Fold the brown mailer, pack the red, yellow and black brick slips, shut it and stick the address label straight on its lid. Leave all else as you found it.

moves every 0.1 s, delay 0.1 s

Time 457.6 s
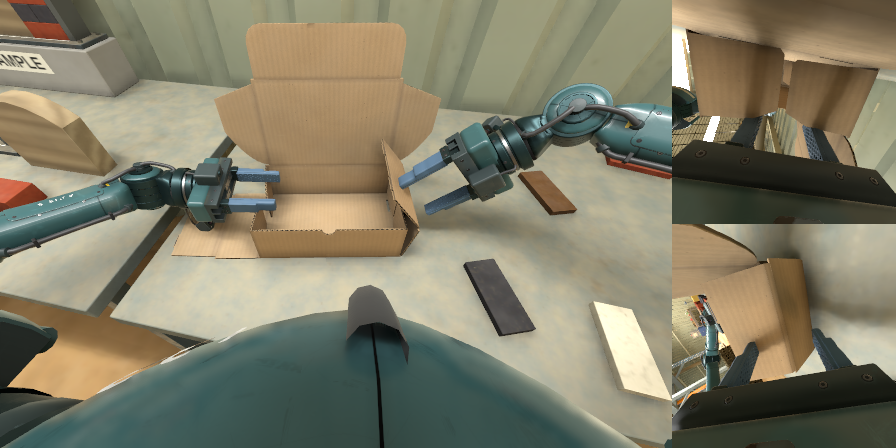C551 R530583330430571507571570501075e621533276 L477582335600504501499495600056e378561276 E506551

R483510512512509475500
R486512513514508474495
R492513514514507475500
R497514514515507477495
R502514512514505477500
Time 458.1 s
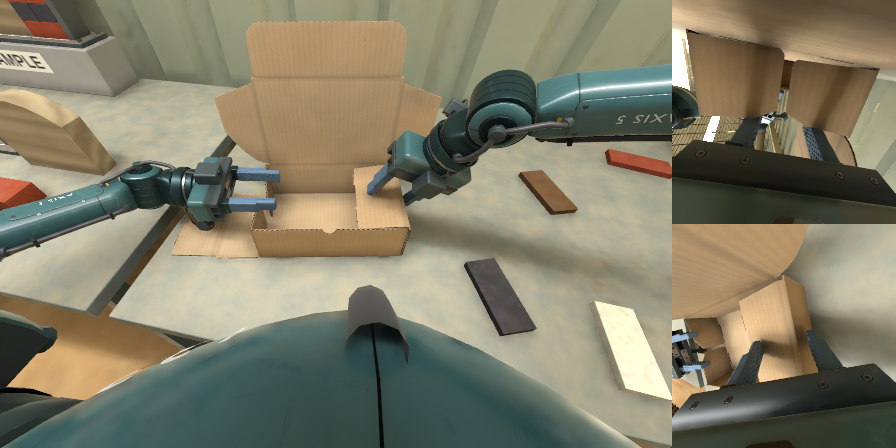C551 R523587336470589535595531502057e603514289 L477582335600504501499495600057e378561276 E506551

R504513511512503477491
R505512510510501477500
R507511508507501478490
R508511505504501481500
R508511503501500485487
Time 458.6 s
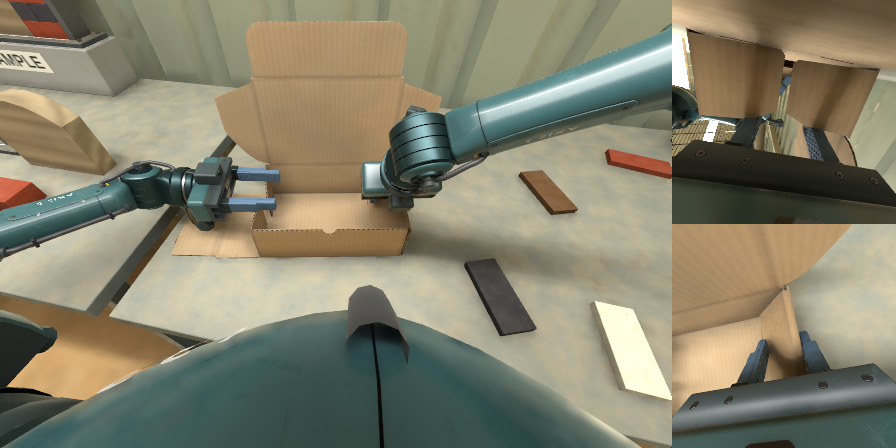C551 R525593340508584553599490501039e583509298 L477582335600504501499495600057e378561276 E506551

R508510502499500492500
R505508501499500498490
R506507501499500500484
R505505501
R504504501
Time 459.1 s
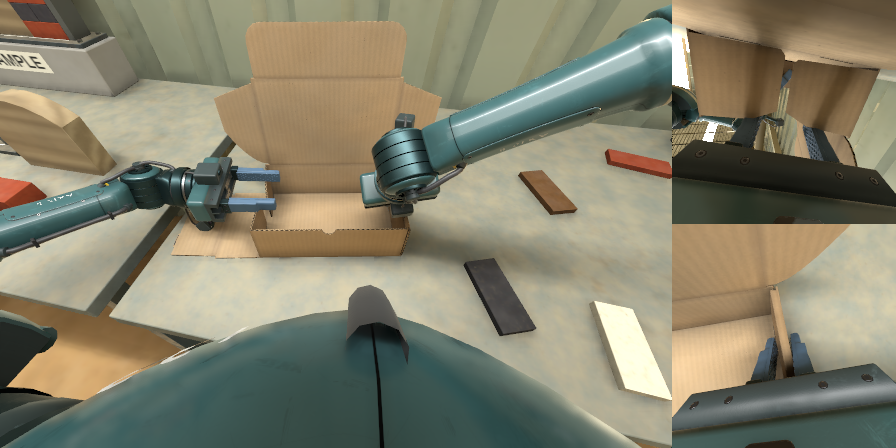C551 R529595340515583554598480502018e583509298 L477582335600504501499495600056e378561276 E506551

R504503501
R504503501499501498492
hold
R505508501499502497504
R505515501
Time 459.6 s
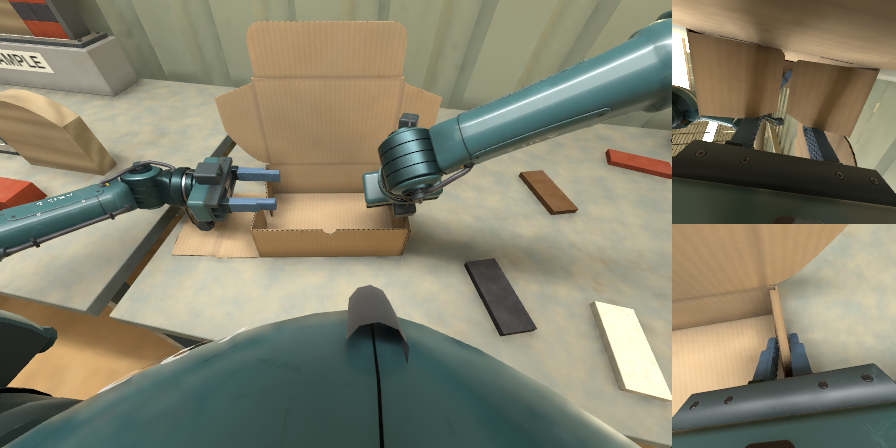C551 R529595340514583554598482502017e584509298 L477582335600504501499495600056e378561276 E506551

R505520501
R505525501499501497509
R506525501
R505516501499501498510
R505516501499501498504
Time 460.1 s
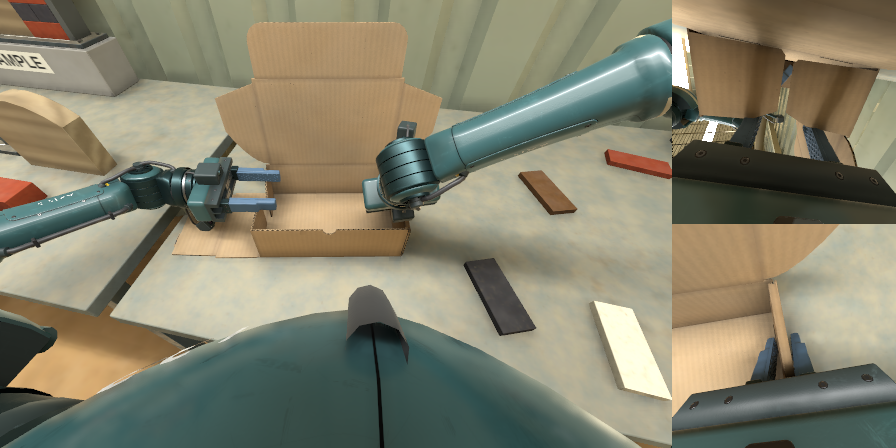C551 R529598341515583554598481502024e583511299 L477582335600504501499495600056e378561276 E506551

R505515502
hold
hold
hold
R504507502
R503501502501501499492
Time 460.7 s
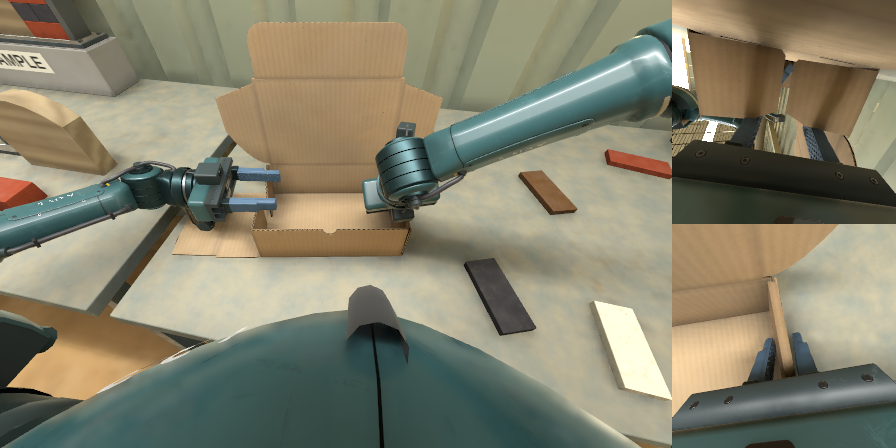C551 R529598340516584552598480502025e583511299 L477582335600504501499495600056e378561276 E506551

R502497503
R501494503502500499489e499492498
R503495503
R505499503
R506499503501501498500
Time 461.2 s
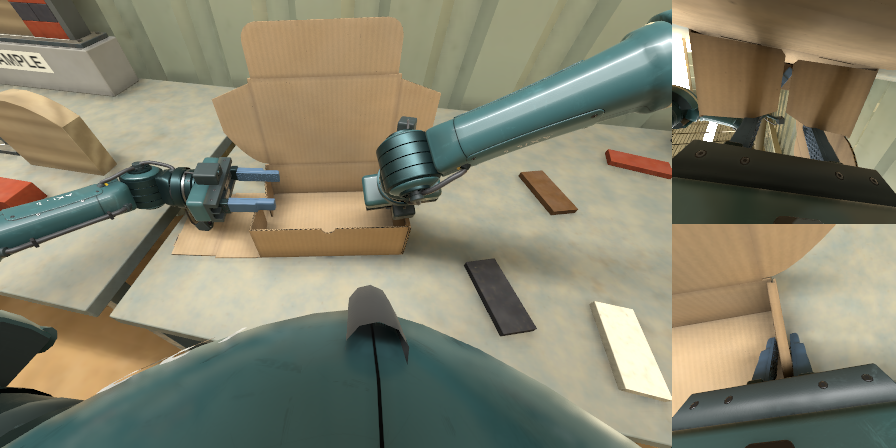C551 R529596340515584553598481502018e583509298 L477582334600504501499495600057e378561276 E506551

R506498503501501498492
R505498502
R505499502501501497504
hold
hold
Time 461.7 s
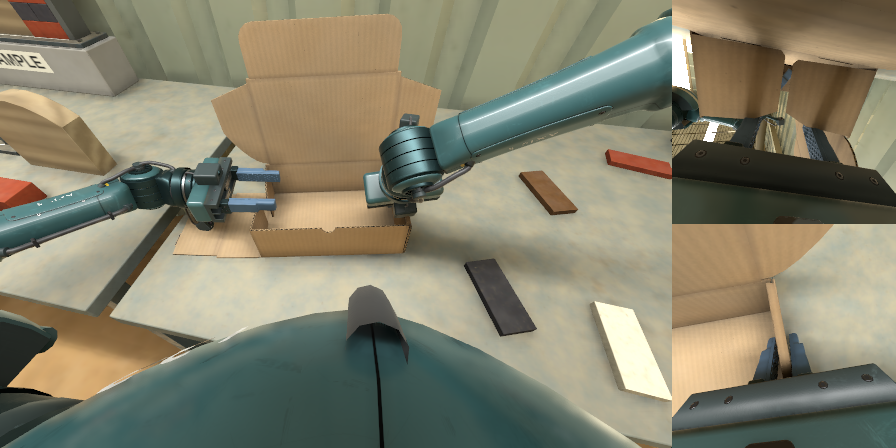C551 R529595340514584552598482502016e584509298 L477582334600504501499495600056e378561276 E506551

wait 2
R505506503
R505510503
R505511503
R504511503
R504512503
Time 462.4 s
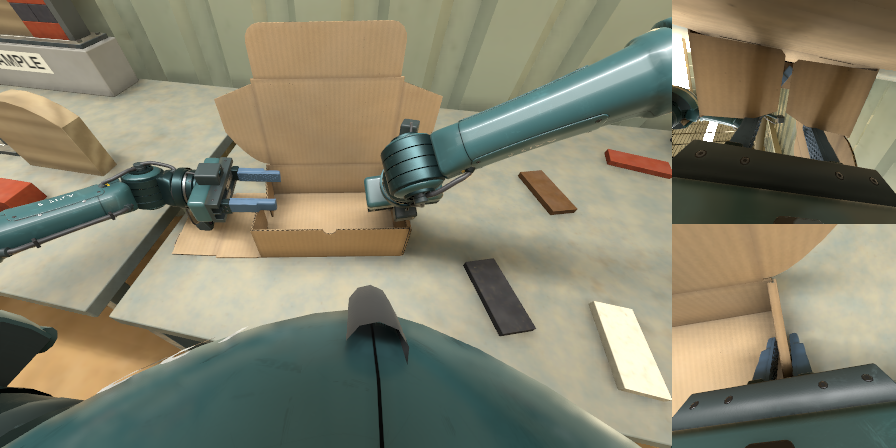C551 R529598340512584553599484503018e584511298 L477582335600504501499495600056e378561276 E506551

R503514503501502495508
R503516503
R503516502501502496510
R503516502500502497505
R503515503
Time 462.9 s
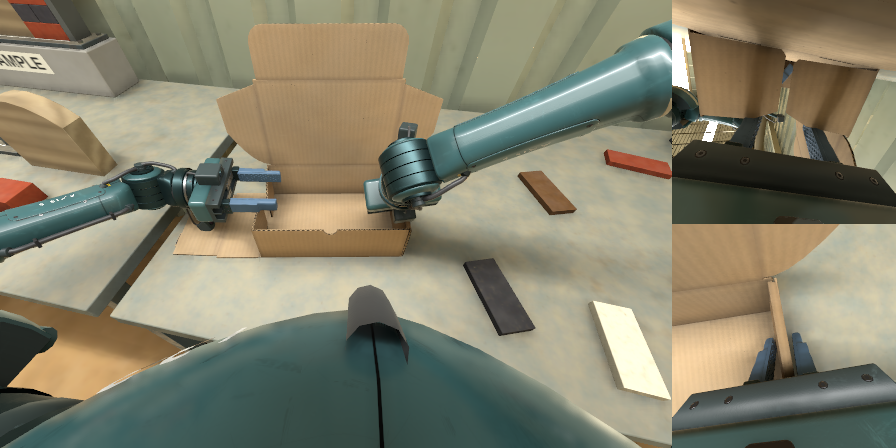C551 R530599340515584553598481503028e583511299 L477582335600504501499495600056e378561276 E506551

hold
hold
hold
R503514503502502498491
hold
hold
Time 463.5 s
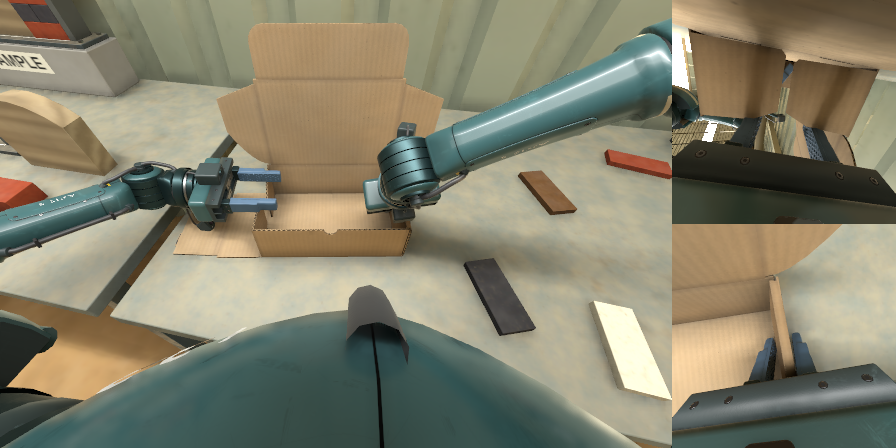C551 R529599340514584552598482503022e583511299 L477582335600504501499496600056e378561276 E506551

R504514503
R504514503502501498490
R504514503502501498490
R503515503
R503516503
R503517503
R503519503
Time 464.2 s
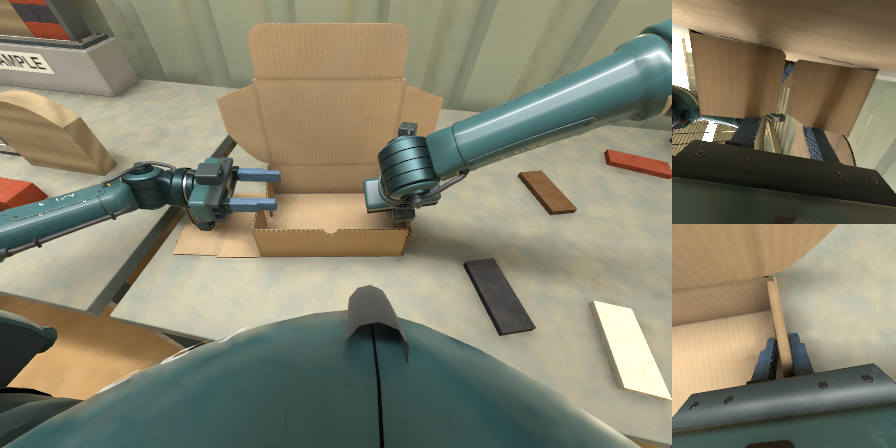C551 R530599341514584552598482502019e583511299 L477582335600504501499496600056e378561277 E506551

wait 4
R503519503502501497510
hold
R503520503
hold
hold
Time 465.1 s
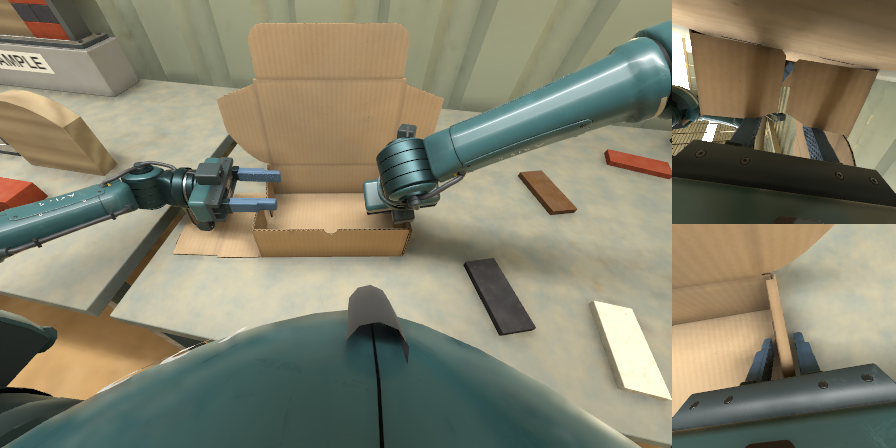C551 R530600340516584551598481502029e582512300 L477582335600504501499496600056e378561277 E506551

R502517503503500499490
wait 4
R503517503503500498497
hold
hold
R503515503 L492506500500500501503
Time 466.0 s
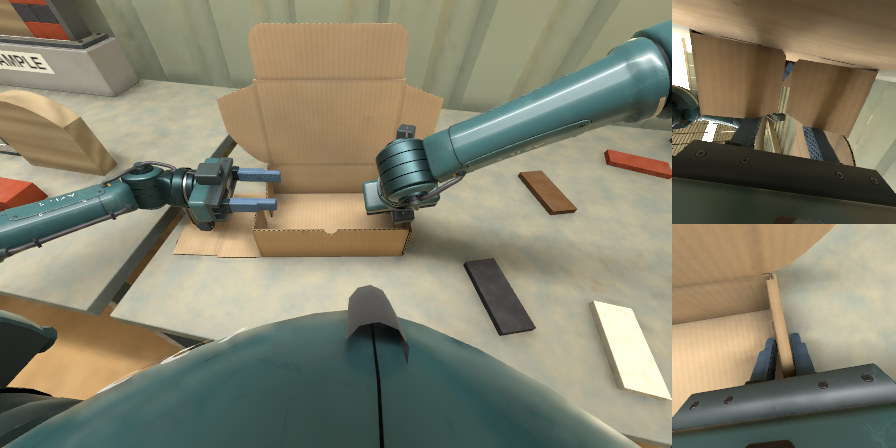C551 R530600340516584552598480502021e582512300 L477582335600504501499496600056e378561277 E506551

R503513503 L483499500501501502540
L474497499507506507540
L470497499512512512540
L472498500516517516533
L476500500518520519500
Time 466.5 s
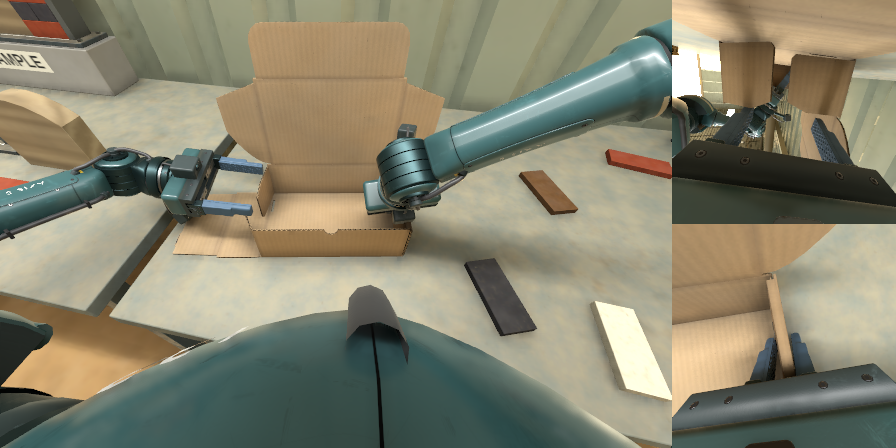C551 R530599340516584551598480502021e583511299 L465580333598518490513485598090e376555275 E506551

L476504501520520521500
L477503501520521521500
L479502499520521521500
L480504499519520521500
L480506498519521521500
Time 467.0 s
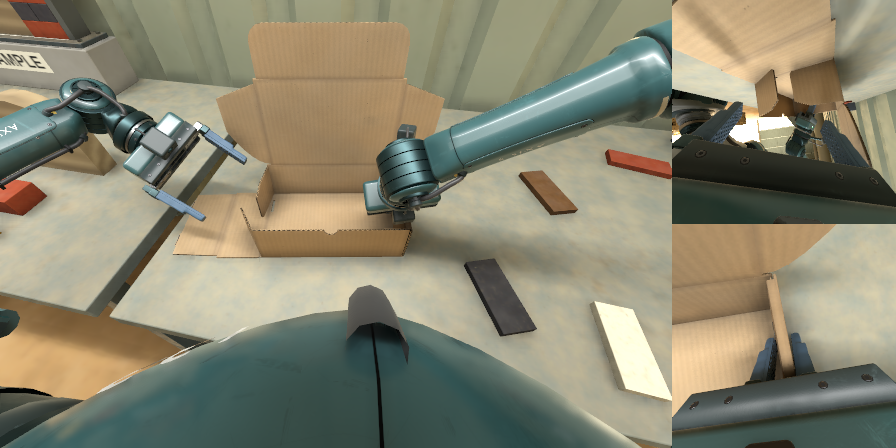C551 R530600340516584551598480502021e582511299 L453581332574560471558465574110e378550282 E506551

L481509498519521521500
L482512497519520521500
L484514497519520521500e500491502
L488517498518520520500e500494501
L491521499518520520500e501497502
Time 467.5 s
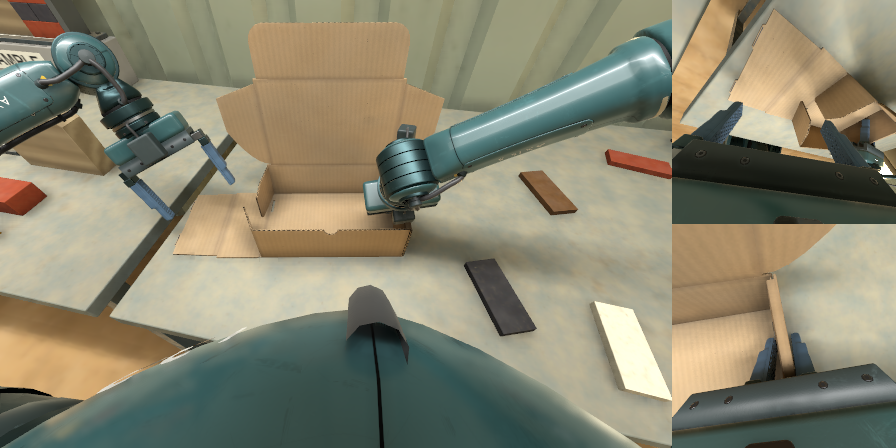C551 R530599340516584551598480502021e583511299 L443586331532592479592475532110e379546284 E506551

L495525500518519519500
L499525502515517517500
L500517502509510510500
hold
hold
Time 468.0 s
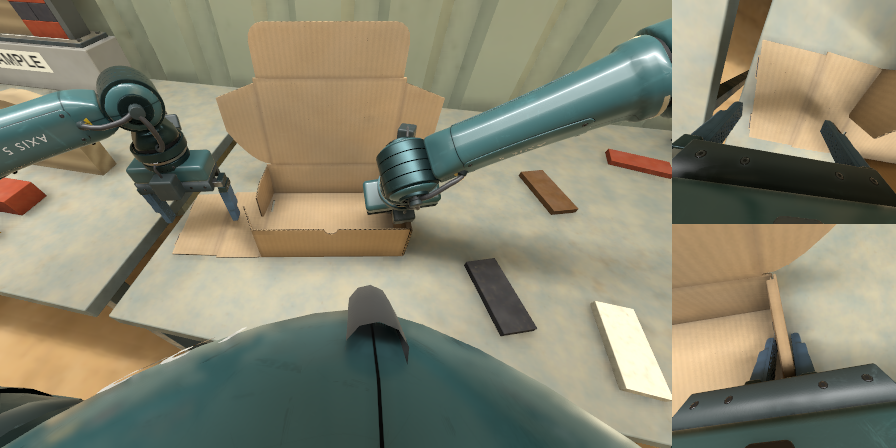C551 R530599340516584551598480502021e583511299 L441596330503600500600497501110e379546285 E506551

hold
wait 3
L501502502
hold
hold
hold
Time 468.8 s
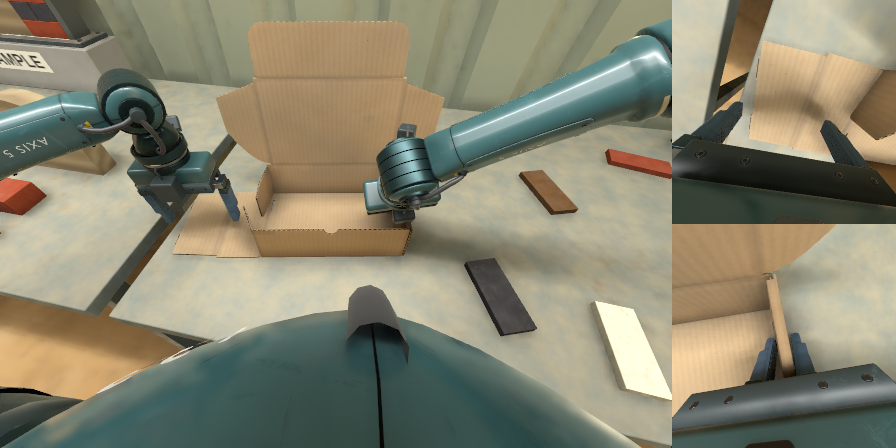C551 R530599340516584551598480502021e583511299 L441596330503600500600497501110e380546285 E506551

L501510501
L501519501500500501497
L501522501
L502519501500500500492
L503514501
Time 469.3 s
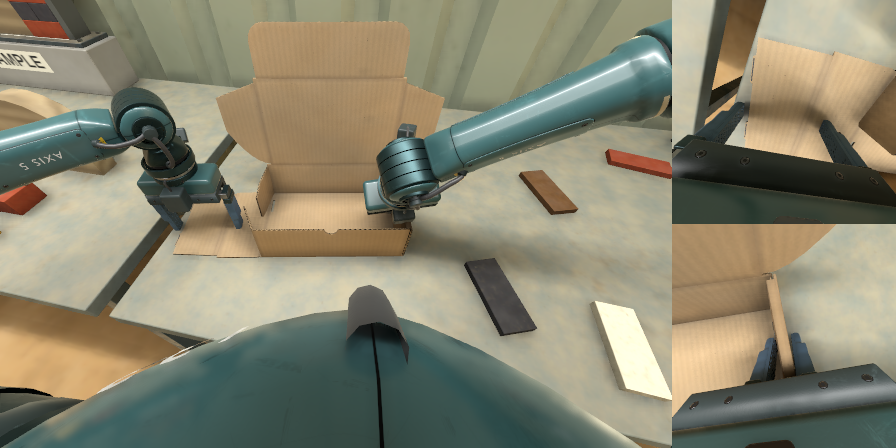C551 R530599340516584551598480502021e582511300 L441602331503600501600497501103e380548285 E506551

L503514501498500501492
R502513503 L503514501
L502514501499500502492
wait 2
L502513501499500503500
L502512501499500505500
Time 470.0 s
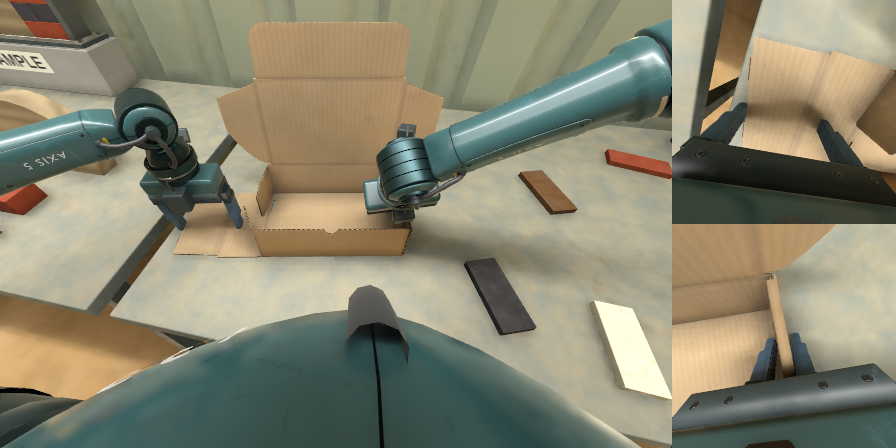C551 R530599340516584551598480502021e583511300 L442602331503600501600497501098e380549286 E506551

L502510501499500508500
L502508501499500512500
L503507501499500516500
L504505501498500518500
L505505501498500519500e524500527
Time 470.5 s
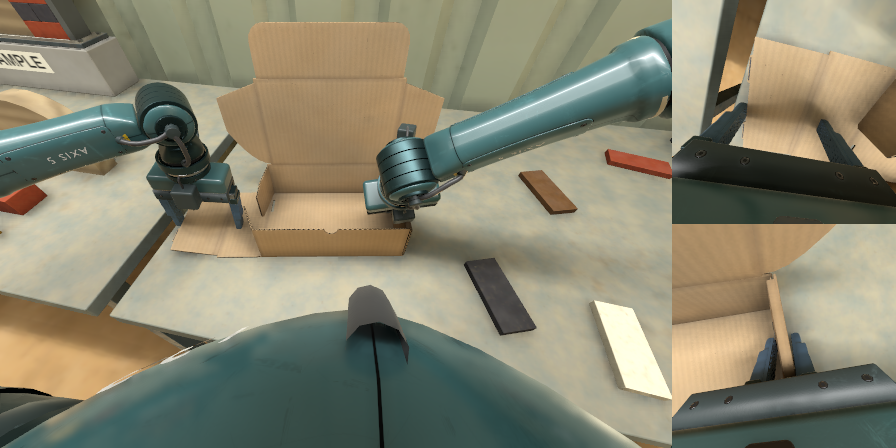C551 R530599340516584551598480502021e583511300 L442599331484599500599516501097e386549293 E506551

L506505501499500519500e527494528
L507505501499500518500e528491527
L508505501498500518492e529491526
L509505501498500518500e531490525
L509505501499500513503e526489519
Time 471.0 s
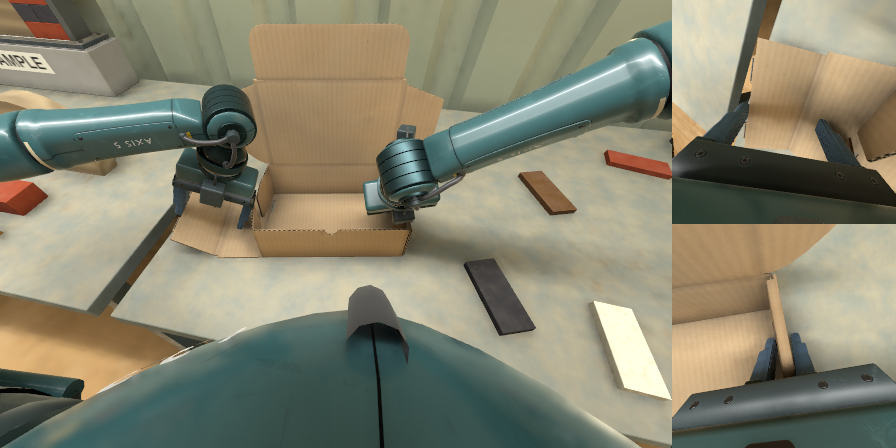C551 R530600340516584551598480502021e582512300 L444596331451587500587549501092e400542307 E506551

Re495507504 L505499501499500496500e498479499
L499491501500500477500e469472476
L485486501500500471492e449482456
R503513503 L473486500500500473500
L480493501501500484500
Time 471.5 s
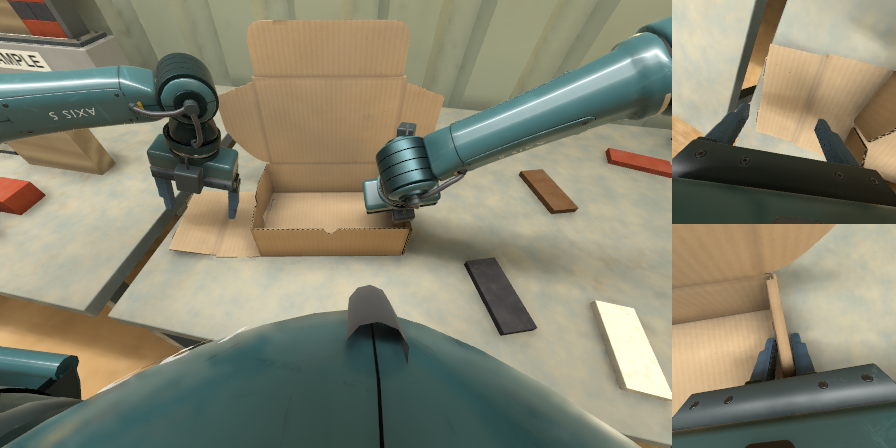C551 R530599340516584551598480502021e583511299 L439590330481598499598519501088e384533292 E506551

L493499502501500495500
L500501502
hold
hold
hold
L482501501499500492460
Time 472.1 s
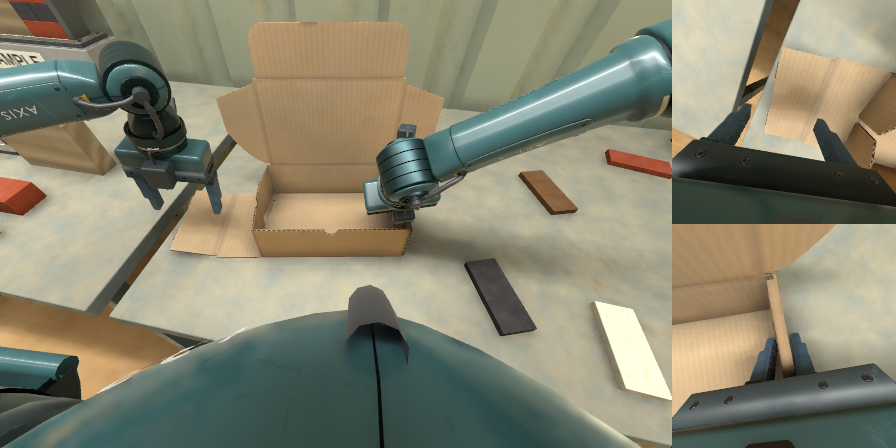C551 R530599340516584551598480502021e582511299 L437589330486599501599514501088e382534289 E506551

L465501500499500485460
L466508500500500487460
L478515501500500492460
L490511502500500496460
L497505501500500499460
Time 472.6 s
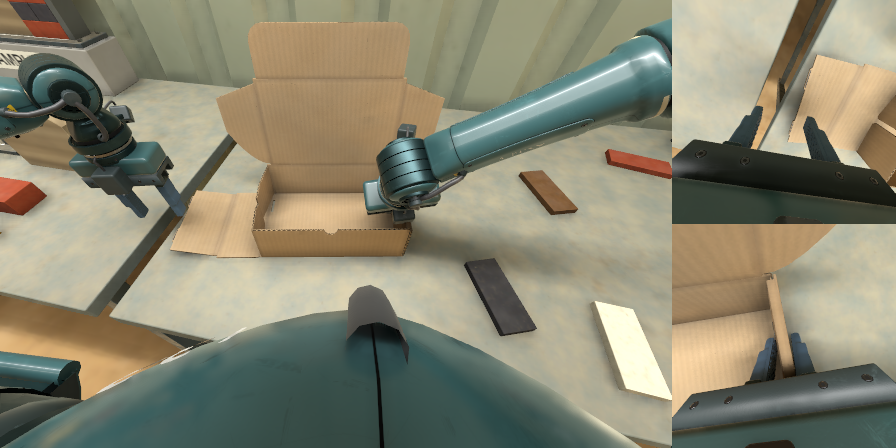C551 R530599340516584551598480502021e583511299 L423593330505600500600495501049e372537272 E506551

L500501501500500500460
L500501502500499501460
hold
hold
L501501501
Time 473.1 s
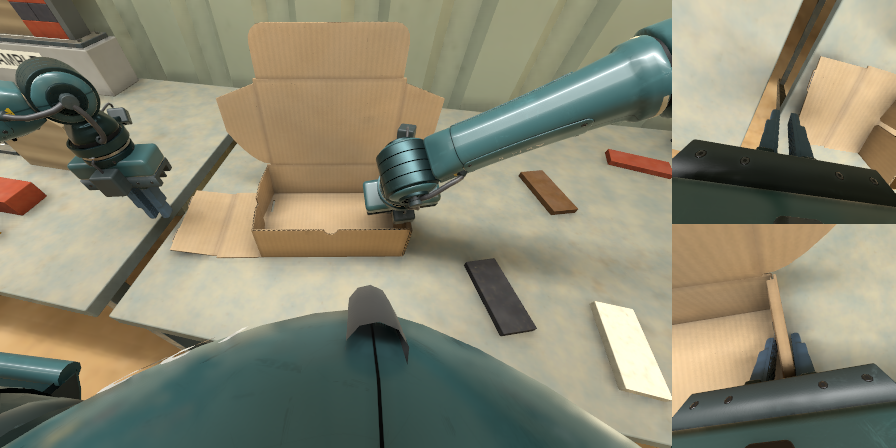C551 R530599340516584551598480502021e582511299 L423593330505600500600495502004e372537272 E506551

hold
hold
L501504502
L503520502499501499500
L506534501499500498500
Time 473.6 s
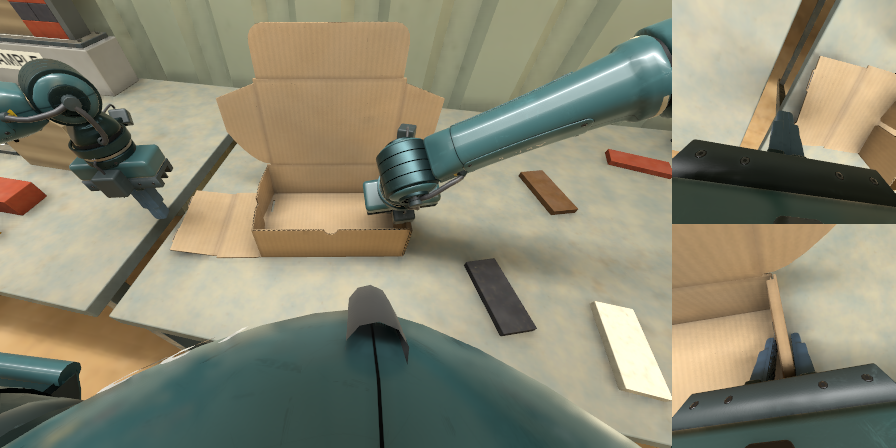C551 R530599340516584551598480502021e582511299 L424596330505600500600495501000e373538273 E506551

L509525501500500496500
L511509502501500494500
L511502502501500489500
L511501501500500482500
L511499501499500477500
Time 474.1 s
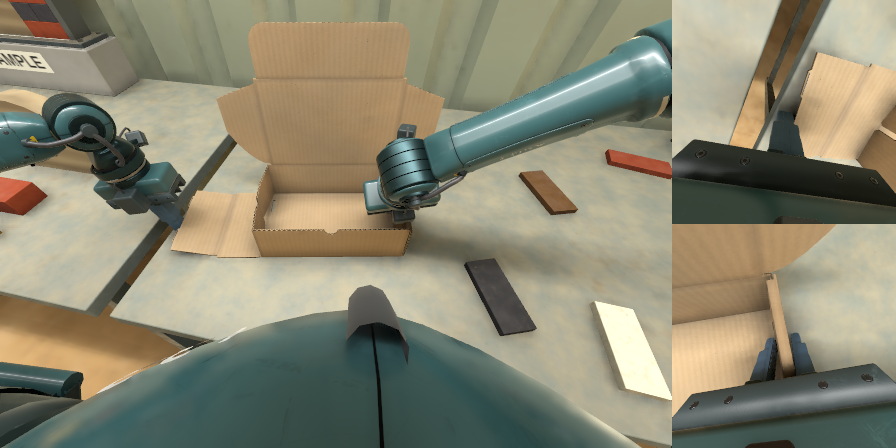C551 R530599340516584551598480502021e583511299 L429602330523597501597477501000e372539270 E506551

L510495501500500474500
L512491501501500476500
L513487501501500480515
L515486501500501485500
L513486502500500491530
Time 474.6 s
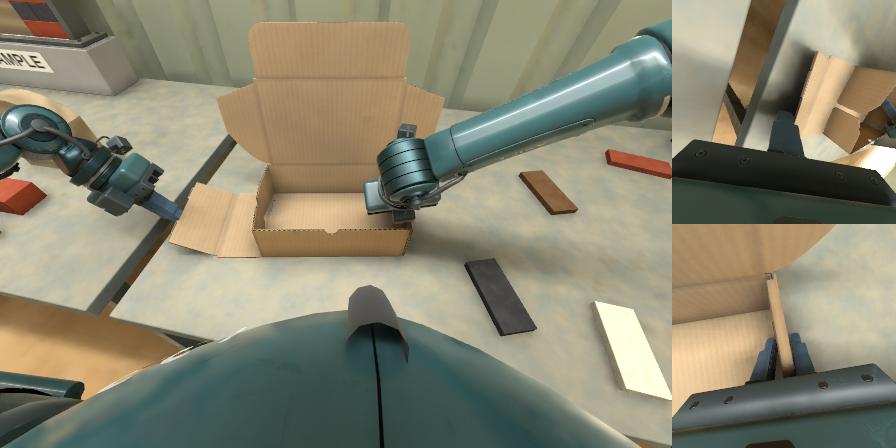C551 R530599340516584551598480502021e583511299 L434596330558581500581442501007e369540263 E506551

L517484502500500492500
L522481502500500491534
L528480498500500493500
L531481494500500494530
R503513503503501499500 L532484495500500493500
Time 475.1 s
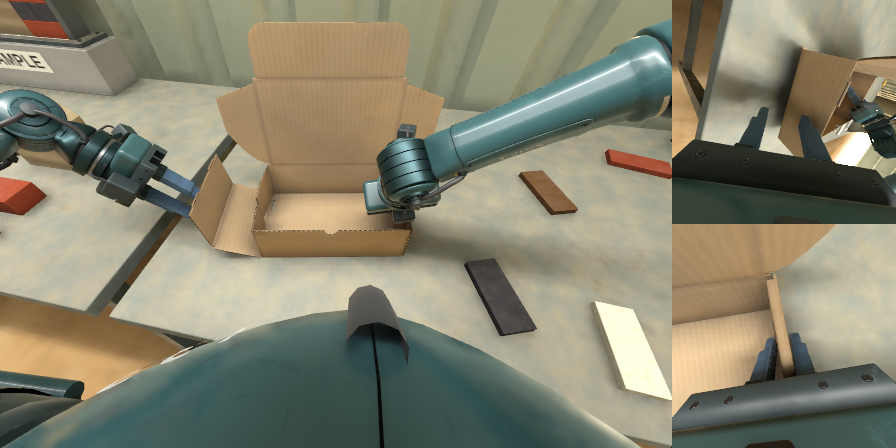C551 R530599340516584552598480502021e583511299 L446585328569572501572431501052e370539264 E506551

L531489499500500492520
L531494501500501494500e503499513
L530496502500501497500e505499516
L518499502e504500511
L506501502e501500504
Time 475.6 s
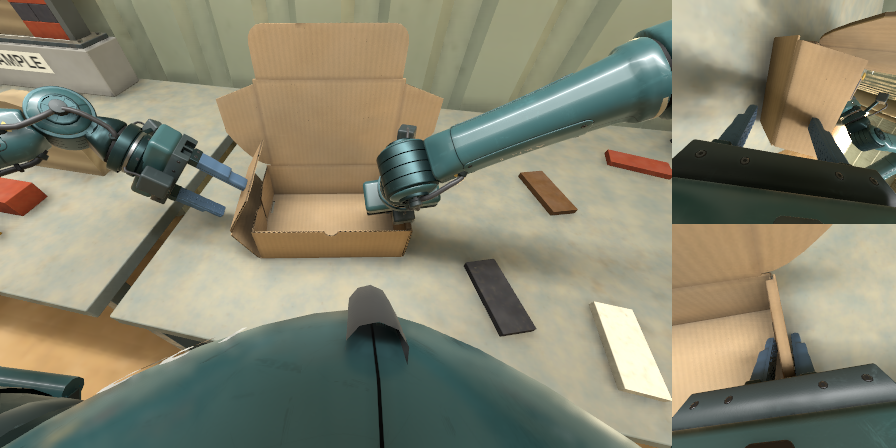C551 R530600340515584551598481502021e583511299 L461581328575566501566425501072e371539270 E506551

Le500500500
hold
hold
L512503504502497503500
L524505507505494507500
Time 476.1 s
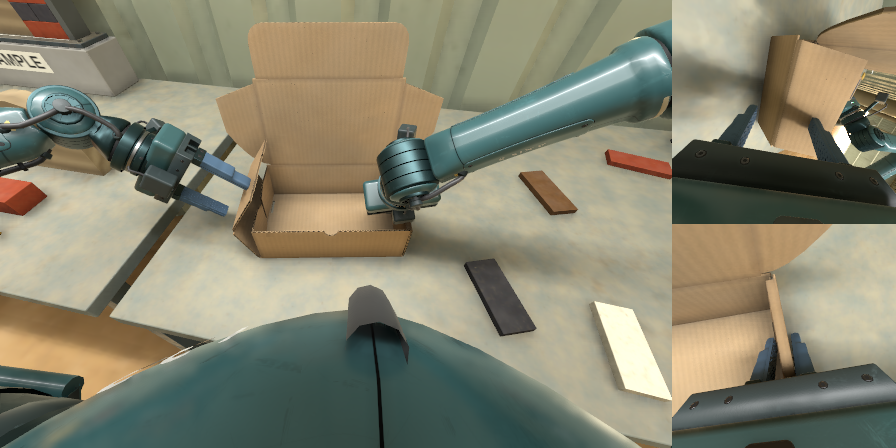C551 R530600340515584551598481502021e583511299 L463581328574567503567426501072e372539271 E506551

L525508510507493514500
Re495507504 L521509512509492521493e515489532
L517511513511491525500
L514511514512491526492
L509513515513492526500
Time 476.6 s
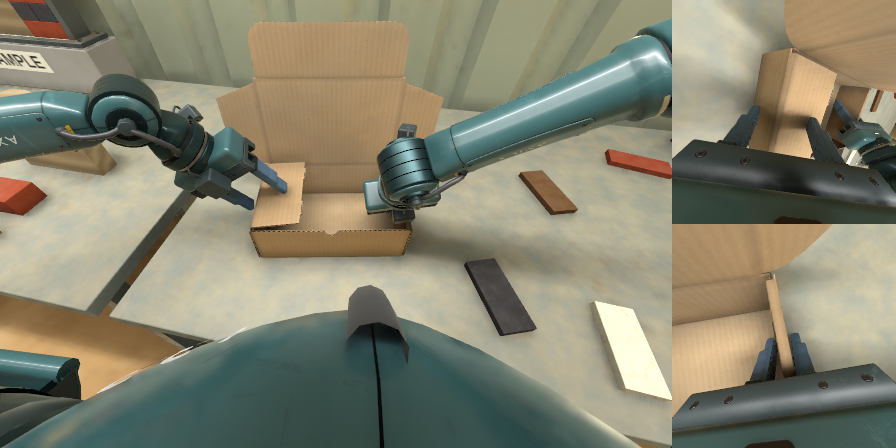C551 R530599340515584551598481502021e583511299 L474586333542586527590456501061e382534289 E506551

L503514514514494524495
L498514512513496523500
L497514511511498523490
L495512510509499523500
L494510508507500522490
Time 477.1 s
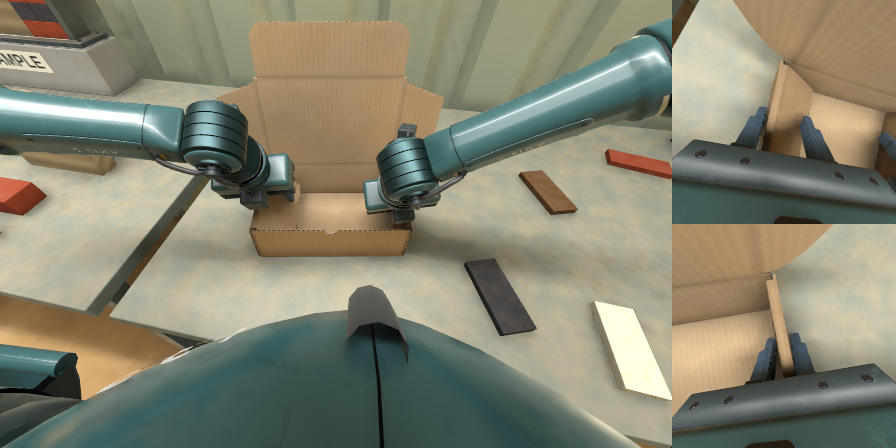C551 R530599340516584551598481501021e582511299 L473592339501587550600499501047e399531305 E506551

L492511505504500519500
L493512502501500515490e519496512
L493511501499499509490
L494511501498500503490
L491511501498499501490
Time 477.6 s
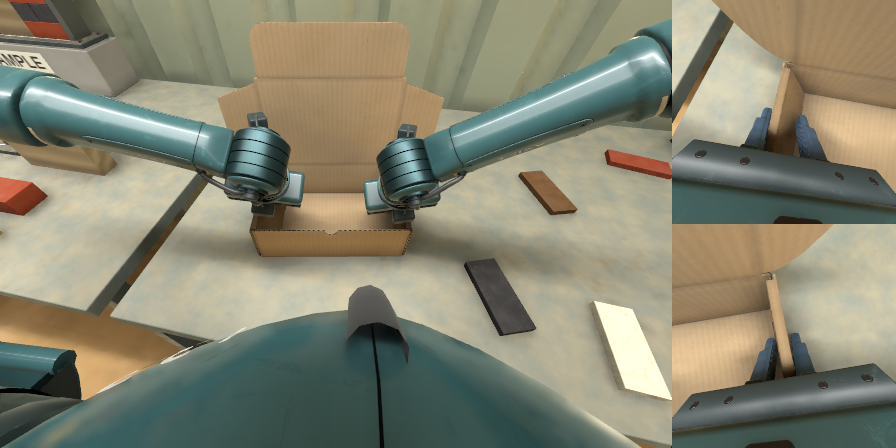C551 R530600340516584551598481501021e582511299 L470594340484582554598519500033e406529310 E506551

L489511501498498502490
L490510501497498504490
L491511501497498505490
L491515501497498505490
L491521500497497505490
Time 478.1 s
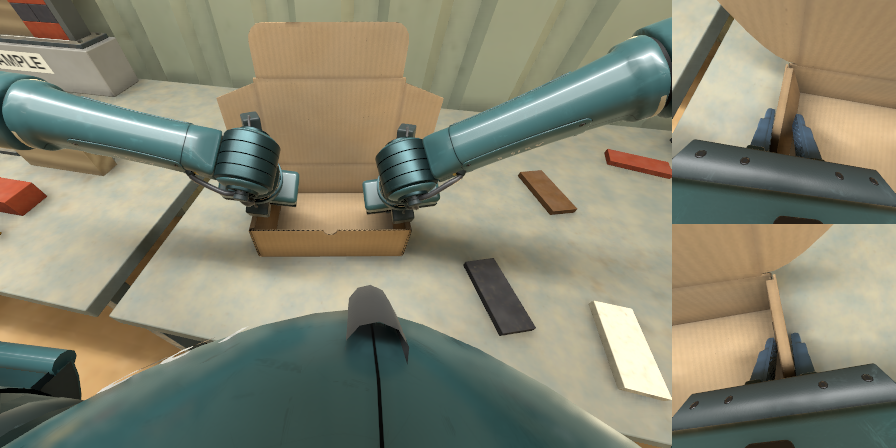C551 R530599340516584551598481501021e582511300 L469594340487582555599516499025e404529309 E506551

L491526500497497505490
L491531500496498505490
L494531500497498504490
L496523501
L496523501498498504497
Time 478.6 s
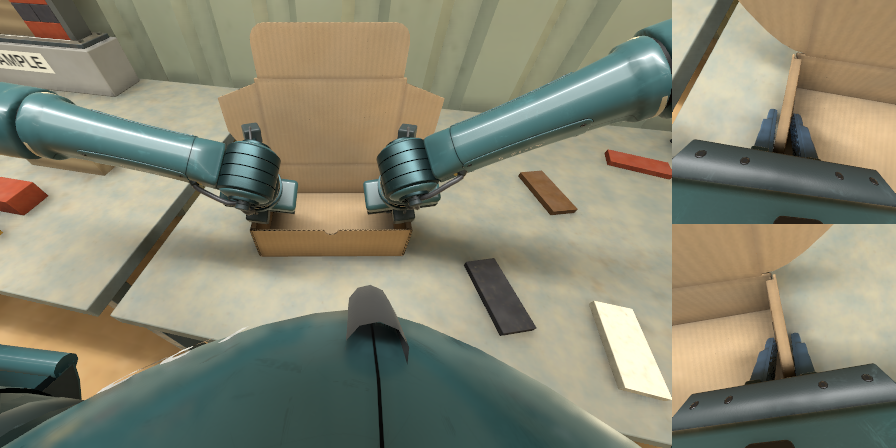C551 R530600341516584551598481501021e582511300 L468598340485583554598518500019e404531309 E506551

L496524501498498504490
L496522501498498504497
hold
L496521502
hold
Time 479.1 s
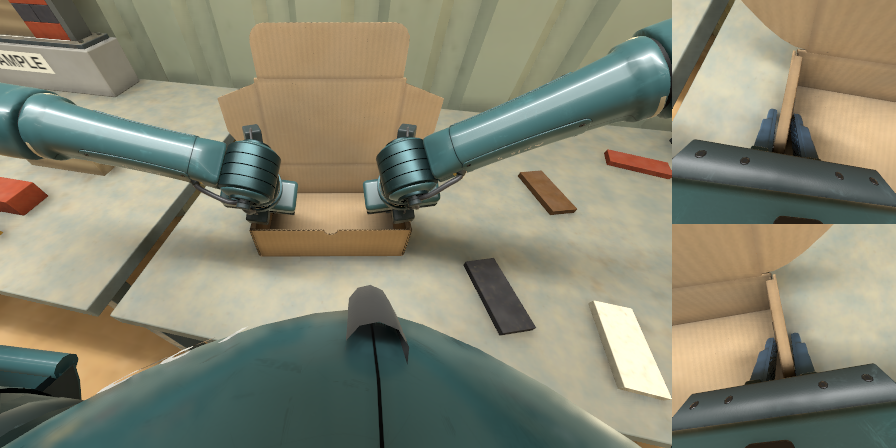C551 R530599341516584551598481501021e582511300 L468599340485584552598518499021e404531309 E506551

hold
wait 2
R502508502502500498523 L497512502501498503523
R502501502501500499500 L497502502500498503500
R501489500498501502500 L498489500496498500500
R501475497492502505500 L499474497491498495500
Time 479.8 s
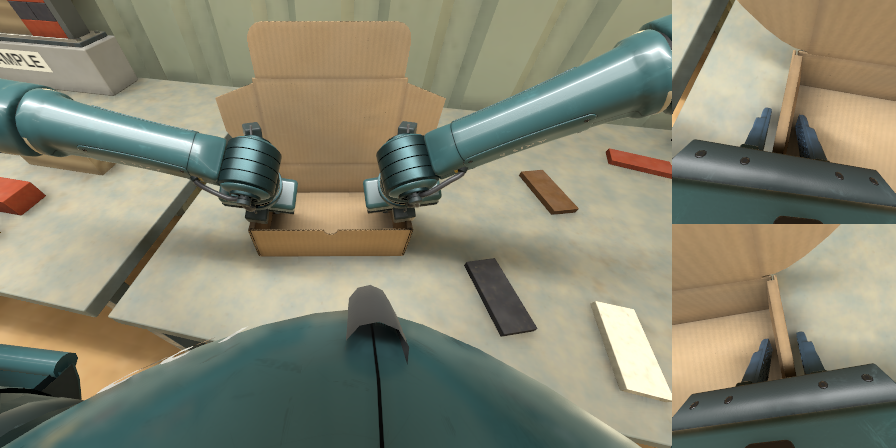C552 R530597339516586549598481501044e584509297 L467597338484586548598519500044e403529307 E506551

R500458490484503510500 L499457490484497490500
R501449485479502514500 L498449486479497486500
R503454486482500516500 L497454487482499484500
R505466490488500514500 L495466490489500486500
R504482495494500508500 L496483495495500492500
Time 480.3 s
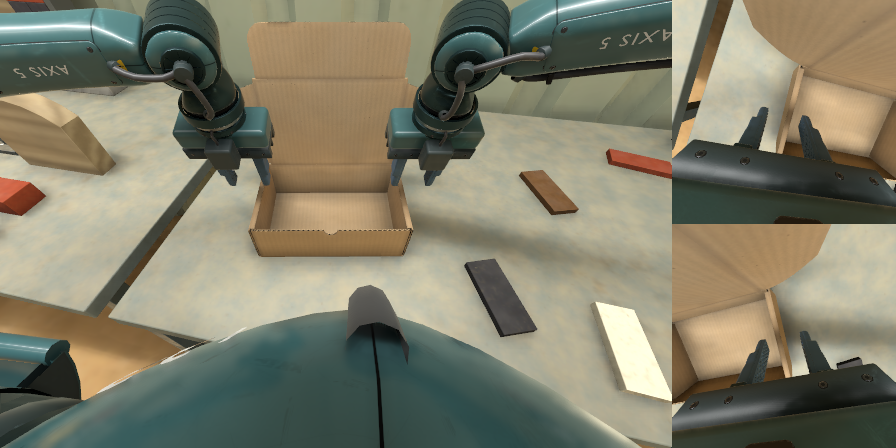C552 R532574333496598521600504500044e599505287 L465574333504598521600496500044e391523297 E506551

L499495498498500497500
hold
hold
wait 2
R500501499
L500501499
